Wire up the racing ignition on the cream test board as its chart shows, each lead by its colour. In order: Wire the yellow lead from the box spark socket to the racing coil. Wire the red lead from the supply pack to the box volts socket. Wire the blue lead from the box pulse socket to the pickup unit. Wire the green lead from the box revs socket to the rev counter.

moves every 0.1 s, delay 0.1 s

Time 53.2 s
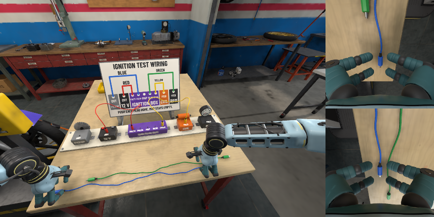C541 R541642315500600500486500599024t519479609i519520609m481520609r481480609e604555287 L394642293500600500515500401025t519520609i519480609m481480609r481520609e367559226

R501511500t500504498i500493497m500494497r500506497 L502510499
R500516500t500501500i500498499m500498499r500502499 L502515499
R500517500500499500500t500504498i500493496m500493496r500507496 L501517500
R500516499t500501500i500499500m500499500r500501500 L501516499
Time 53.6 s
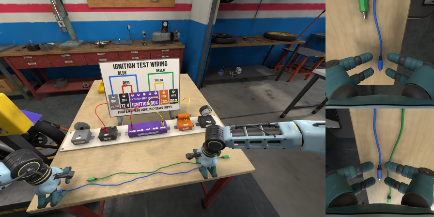C541 R541646315500600500486500599018t519482608i519516607m481517607r481483607e604556288 L394646293500600500515500401025t519520609i519480609m481480609r481520609e367560228

R501514499t500504498i500493497m500494497r500506497 L501514499
R501511499t500500501i500500502m500500502r500500502 L501510499
R500508499t500503499i500495499m500495499r500505499 L501508499
Rt500499502i500504503m500503503r500496503
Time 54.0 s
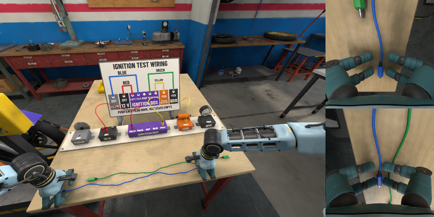C541 R541651315500600500485500599012t519484607i519512606m481513606r481487606e602558289 L394650293500600500515500401024t519520609i519480609m481480609r481520609e368561230

Rt500499502m500504503r500495504 L500503499
Rt500498503r500494504 Lr500501500
Ri500504502m500505503
Ri500504502m500504503r500495503 Lm500499501r500501501
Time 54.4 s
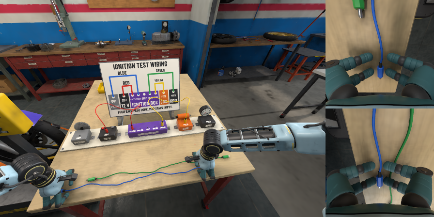C541 R541651316500600500485500599014t519485608i519515608m481515608r481485608e602558290 L394651293500600500515500401024t519520609i519480609m481480609r481520608e368561230

Rt500503502i500497502m500497503r500502503 L500503499500500500500t500496501i500504501m500504501r500496501
Rt500504501i500496501m500496501r500504501
Rt500504501 Lt500495500i500505500m500505500r500495500
R501504500t500505500i500495500m500495500r500505500 Lt500495500i500505500m500505500r500495500
Rt500505500i500495500m500501500r500499500 Lt500495500i500505500m500505500r500495500
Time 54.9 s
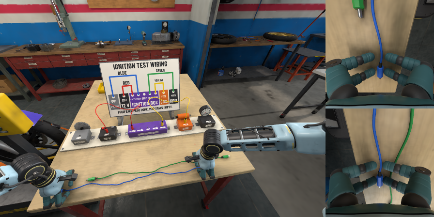C541 R540651316500600500485500599008t519488609i519512609m481513609r481487609e602558290 L394651294500600500515501401016t519516609i519484609m481484609r481516609e367561231

Rt500505500m500501500 Lt500496501i500504501r500496501
Rt500505500i500495500 Lt500496501i500504501m500499501r500501501
Lt500496501i500504501
Rt500500501i500499500 Lt500496501i500504501
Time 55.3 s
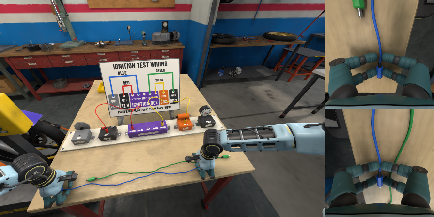C541 R541651316500600500485500599000t519493609i519509609m481513608r481487608e602558290 L394651293500600500515501401006t519511609i519489609m481487609r481513609e368561231

Rt500503497i500495496m500494497r500506497 Lt500496501i500504501
Rt500506495i500490492m500489493r500511493 Lt500495501i500504501
Rt500508493i500487489m500486490r500514490 Lt500497500i500505500
Ri500487490m500488491r500513491 Lt500498499i500503498m500503499r500497499
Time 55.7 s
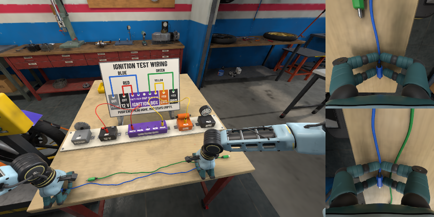C541 R541651316500600500485500599000t519494608i519508608m481512607r481488607e602558290 L394651293500600501515500401000t519507609i519492609m481486609r481514609e368561230

Rt500507495i500488491m500488492r500512492 Lt500495495i500509493m500509494r500491494
Lt500492493i500513489m500514490r500486490
Ri500489492 Lt500491493i500514489m500513490r500487490
Lr500488491
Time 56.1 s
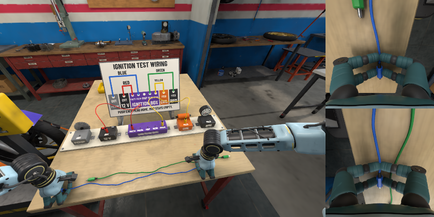C541 R541651316500600500485500599000t519495607i519506607m481511607r481489607e602558290 L394651293500600500515500401000t519506608i519493608m481488607r481512607e368561230

Li500512491m500512492
Lr500488492
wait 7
R500493499 L500494499
R500483500 L500486499
R499471501e506488495 L500476500
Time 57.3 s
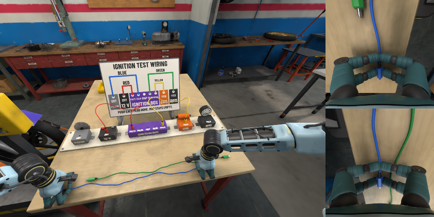C541 R541651315500600500485500599000t519495607i519506607m481511607r481488607e602558289 L394651293500600500515500401000t519505608i519494607m481489608r481511607e368561230

R498465500500501502500e507486492 L501471500501499499500m500512491e500496496
R498468501500504507500 L501474500504496498500
R498475501500507512500 L500480500508494496500
R498479502500509517500 L499483500511492495500
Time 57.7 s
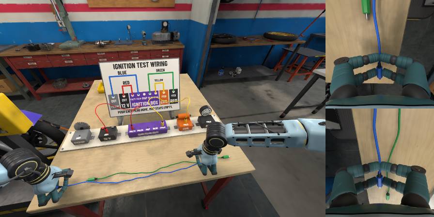C541 R540640316497600500486499599000t519495607i519506607m481511607r481488607e605554286 L394642293501600502517502401000t519505608i519494608m481489608r481511608e367559226

R497479502500509519500 L500483500512491494500
R497479502501509521500 L500481501512490493500
R496478503501509521500 L500481501513489493500
R495478504502510521500 L499481502513489492500
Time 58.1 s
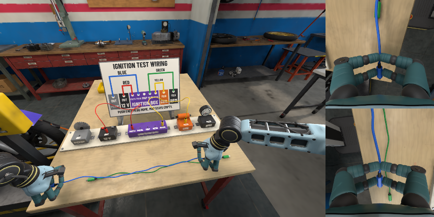C541 R538632317475597502498497600000t519495607i519506607m481511607r481488607e613555275 L394635294507598516528514405000t519505608i519494608m481489608r481511608e368557216

R494477504503510521500 L499480502514488492500
R493476504504509522500 L499479503514488492500
R492475505505509522500 L499478503515488492500
R490475507505508522500 L499477504515488491500
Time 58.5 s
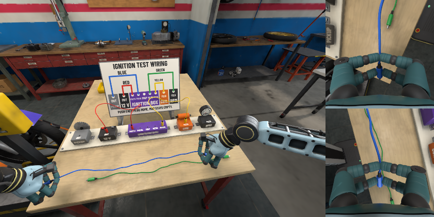C541 R536625319455589508509495599000t519495607i519506607m481511607r481488607e618556264 L394629295512594531541524412000t519505608i519494608m481489608r481511608e370556205

R488475508505507521500e504503487 L499477505516488491500e511503472
R485476509506507520500 L499477507516487490500
R482477510506507519500 L499476509516487489500
R479478511506506518500 L498476510516488488500
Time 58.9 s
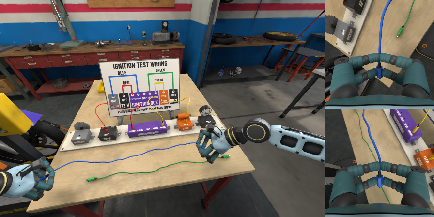C541 R531614322433571520521493597000t519495607i519506607m481511607r481488607e619557258 L393620298515584553559535427000t519505608i519494608m481489608r481511608e373556196

R477480513505505517500 L498477513517489488500
R474483515505505516500 L498478515517489488500
R472485516505504515500 L498479518517490487500
R469488517505505513500 L497480522516490486500
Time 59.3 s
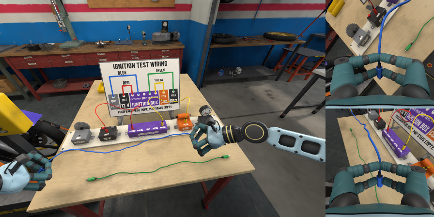C541 R524607327422556528529492595000t519495607i519506607m481511607r481488607e619557260 L393612303518571568572538442000t519505608i519494608m481489608r481511608e376557190

R466490518504505512500 L496482524516491485500e498509505
R463491519504506512500 L496483527516492485500
R461491520504507512500 L496484530516493485500
R459491521504508513500 L496486534516493485500
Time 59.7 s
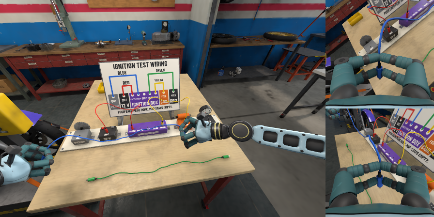C541 R512603334416542536536492593000t519495607i519506607m481511607r481488607e615557270 L392605311520553582584534458000t519505608i519494608m481489608r481511608e376560192

R457491523504509513500e470499543 L495487537516493484500
R453491525504510513500e465502545 L495488540517493484500e486499537
R450490526505512512500 L495488542517494485500
R447490527506514512500 L495490545517493486500
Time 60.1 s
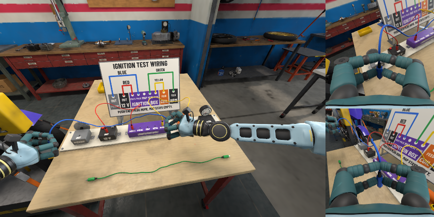C541 R496598344415525547547495588000t519495607i519506607m481511607r481488607e606556285 L390599326520529593594521473000t519505608i519494608m481489608r481511608e371560202

R446491528506516512500 L495493547516492487500
R446495528505518511500 L494503546513489490500
R448501528504519510500 L495512543510488493500
R456510523503519507500 L497519534506488495500
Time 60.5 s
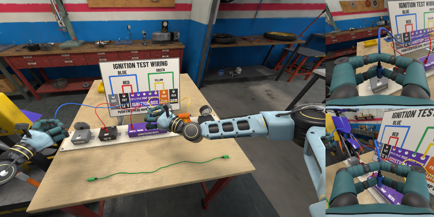C541 R479595354421512561561497579000t519495607i519506607m481511607r481488607e587559301 L389596341516510598598510483000t519505608i519494608m481489608r481511608e368559220

R467519518501516505500 L499524525504490497500
R477530514500510503500 L500530517502493498500
R484539512500505501500e466526502 L501535513
R490542510e473525499 L501535509
